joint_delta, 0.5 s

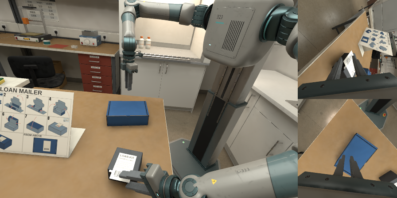R joints 94 45 -123 115 -101 62 -115, 521 -259 974, 0 -1 -100, -11 99 0, 20. L joints 62 44 -104 71 -7 20 -18, 710 223 867, 44 -69 -57, 30 -48 82, 40. Torso joints 879. Base. Camera 815 487 1388, -44 -73 -52, -88 47 9

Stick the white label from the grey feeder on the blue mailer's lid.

R500499500498501500499500 L498492501490501503501460 B500500500
